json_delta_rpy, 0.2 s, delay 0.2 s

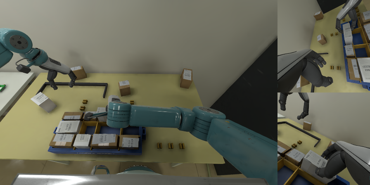R 384 144 134, 0 35 -94, 100 0 0, 34, tips 15 21 124, 21 70 126, 4 70 125. L 469 359 217, -22 26 -94, -61 72 34, 46, tips 15 -16 124, 21 -77 125, 4 -77 125. Base. Head 1 52. Camera 125 1 611, 62 1 -79, 2 -100 0

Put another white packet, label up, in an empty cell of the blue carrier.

{"right": {"position": {"x": 0.5, "y": 1.0, "z": -15.0}, "rotation": {"roll": -1.3, "pitch": 0.0, "yaw": 0.0}, "grip": 0.20}}
